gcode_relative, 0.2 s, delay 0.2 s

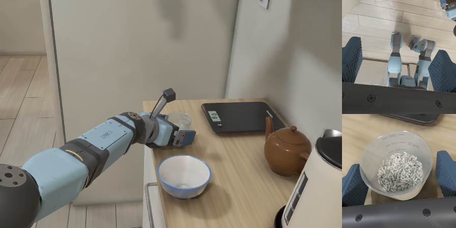R 743 28 30, 77 52 -37, 56 -83 0, 94. L 679 237 404, 0 0 -100, 0 -100 0, 94. Camera 569 -770 539, 17 85 -49, 99 -16 6

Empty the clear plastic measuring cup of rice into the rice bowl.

T1 G91 G1 X0.0 Y-0.1 Z0.0 A0.0 B0.0 C0.0 S67.6
T2 G91 G1 X0.0 Y-0.1 Z0.0
